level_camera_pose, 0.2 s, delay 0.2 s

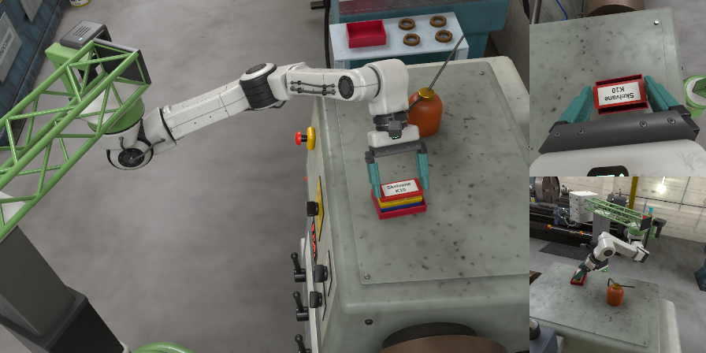R 183 886 710, 9 77 -63, -99 0 -14, 89. Camera 943, -9 75 65, 99 11 0
R546721427509577437401500486089

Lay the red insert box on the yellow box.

R545723427510577437401500485085
